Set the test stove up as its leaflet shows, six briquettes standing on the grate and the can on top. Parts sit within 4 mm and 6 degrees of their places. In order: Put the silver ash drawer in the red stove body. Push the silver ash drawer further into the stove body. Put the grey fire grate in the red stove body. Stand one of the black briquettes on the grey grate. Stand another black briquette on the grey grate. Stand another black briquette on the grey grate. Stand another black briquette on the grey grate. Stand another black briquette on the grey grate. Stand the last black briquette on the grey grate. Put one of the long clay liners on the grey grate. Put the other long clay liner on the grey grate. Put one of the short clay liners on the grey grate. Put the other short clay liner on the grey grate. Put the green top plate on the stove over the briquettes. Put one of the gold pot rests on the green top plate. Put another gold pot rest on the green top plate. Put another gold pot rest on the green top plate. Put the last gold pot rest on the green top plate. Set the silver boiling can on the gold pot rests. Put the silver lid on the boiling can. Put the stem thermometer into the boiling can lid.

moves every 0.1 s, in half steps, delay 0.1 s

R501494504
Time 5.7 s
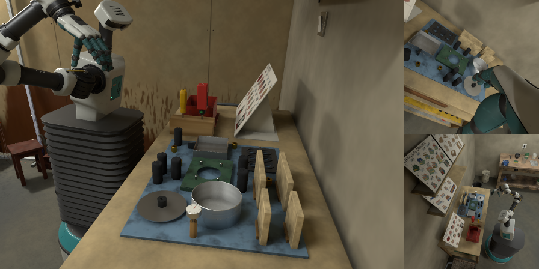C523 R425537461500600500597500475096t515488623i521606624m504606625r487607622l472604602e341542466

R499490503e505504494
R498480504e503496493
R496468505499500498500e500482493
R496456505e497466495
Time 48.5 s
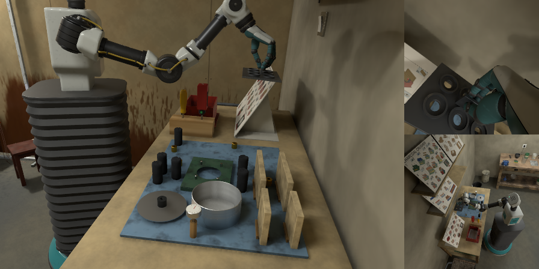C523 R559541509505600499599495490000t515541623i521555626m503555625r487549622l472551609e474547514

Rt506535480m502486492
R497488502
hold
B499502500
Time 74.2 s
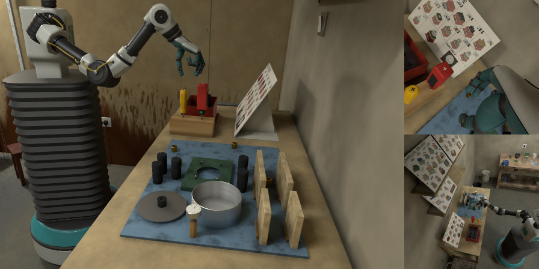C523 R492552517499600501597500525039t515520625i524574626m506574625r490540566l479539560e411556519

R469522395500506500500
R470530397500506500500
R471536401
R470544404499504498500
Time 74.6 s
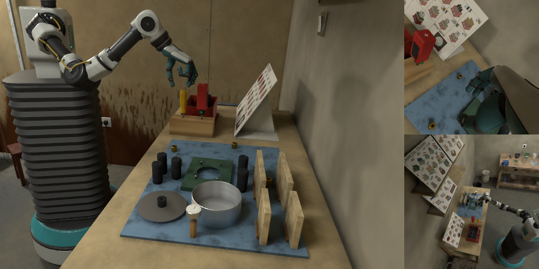C523 R486558494500600501598500521039t515520625i524574626m506574625r490540566l479539560e398553500

R472548406497506499500
R473556407498506501500
R474562413500504500500
R475572420499504498500
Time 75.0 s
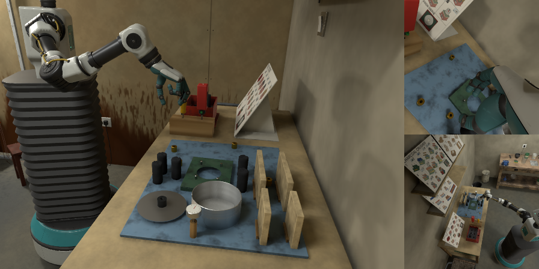C523 R481569474500600500598500518039t515520625i524574626m506574625r490540566l479539560e386549488

R476576427499504498500
R481578440
R485578457500502500500
R490568475
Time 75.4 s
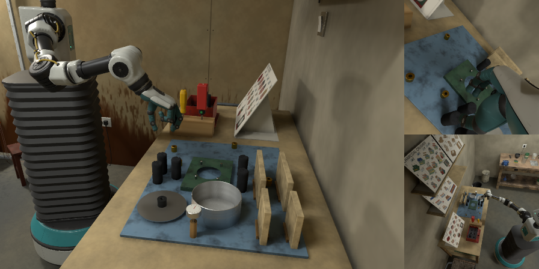C523 R477585457500600501599500516039t515520625i524574626m506574625r490540566l479539560e381549485

R494550487497502499500
R495524496
hold
R495496503
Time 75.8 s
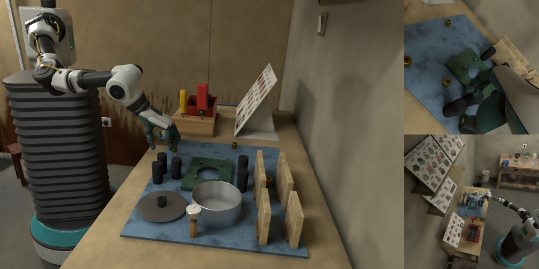C523 R476597453500600500599500514039t515520625i524574626m506574625r490540566l479539560e382552487

hold
R498500504t500497500i500502500m500502500
R498516504
R496536505
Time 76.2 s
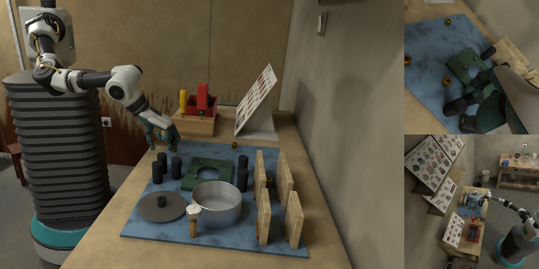C523 R475598453500600500599500514040t515519625i524574626m506574625r490540566l479539560e382552487

R495538503
R497530502500500500500
R498516504
hold
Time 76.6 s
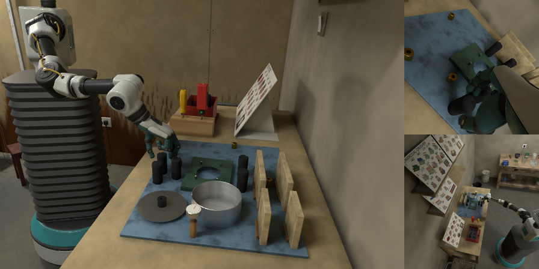C523 R475605453500600500599500514044t515517625i524576626m506576625r490540566l479539560e383555489

hold
hold
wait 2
R495494503
hold
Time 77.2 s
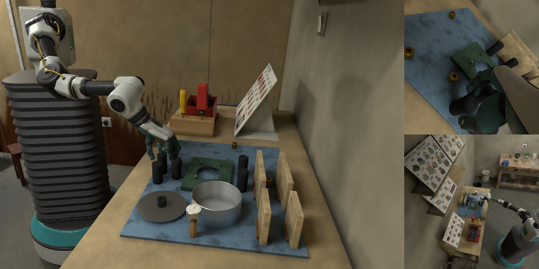C523 R475606454500600500599500514044t515517625i524576626m506576625r490540566l479539560e383556490

hold
R497494502
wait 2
Rt500507500i500494500m500495500
hold
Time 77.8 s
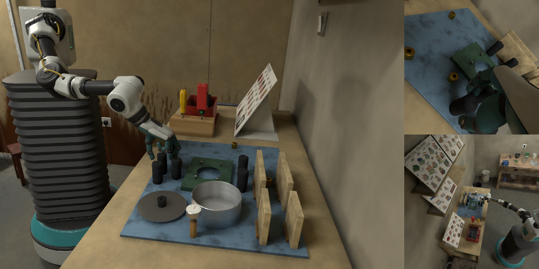C523 R475606454500600500599500514044t515517625i524576626m506576625r490540566l479539560e383556489

Rt500507500i500493500m500495500
Rt500506500i500493500m500495500
Rt500505500i500493500m500495500
Rt500505499i500493499m500495500
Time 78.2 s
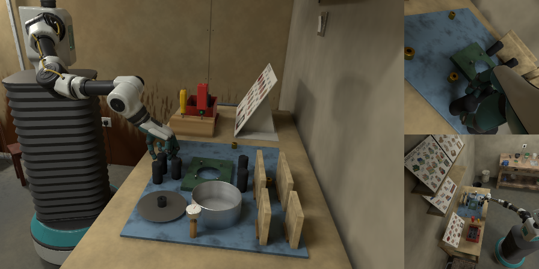C523 R475606454500600500599500514030t515525625i524568626m506570625r490540566l479539560e383556489

Rt500501499i499498499m500495500
Rt501505499i499496499m500499500
Rt501511498i499495499m500498499r500501498l500501498
Rt501514497i499493499m500498498r500500497l501500497
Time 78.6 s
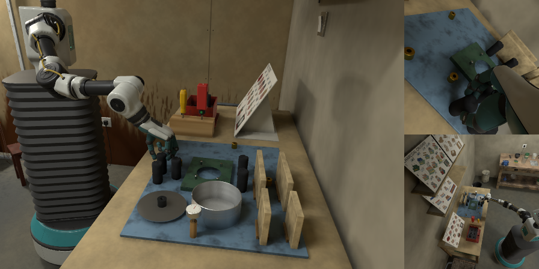C523 R475606454500600500599500514027t515524625i524566626m506566626r490540566l479539560e383556489

Rt501511498i499494499l501501497
Ri499493498r500500497l501501497
R497486502m500496499r500500497
R497468502l500500498
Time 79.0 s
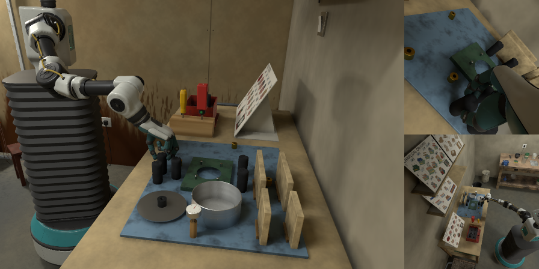C523 R475606454500600500599500514025t514526625i524566626m506567625r490540563l479540557e383556489

R496444505t502511497r500500497l500500498
R495422511l500500498
R496408522r500501497l500501498
R498400536500498500500l500501498
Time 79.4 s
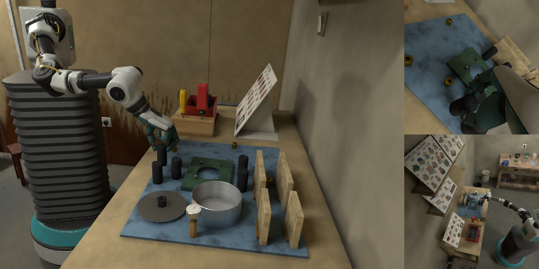C523 R475596454500600500599500514025t515526624i525566626m506567625r490540559l479540554e380552486

R498398550r500501498l500501498
R499402562502496499500t502513497i498492498m500495498
R501408572r499501499l500501499
R503414578501496502500
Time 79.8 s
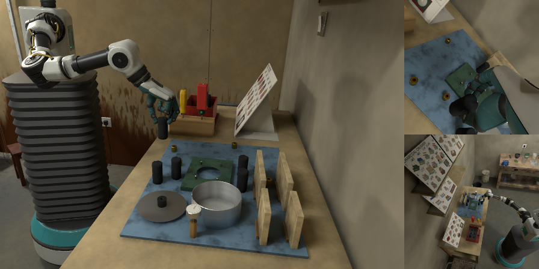C523 R476576464500600500599500516025t515526624i524566626m506567625r490541557l478541552e377544481

R503420583501496502500r499501499
R505428589500496500500
R507434595500494500500
R507438599
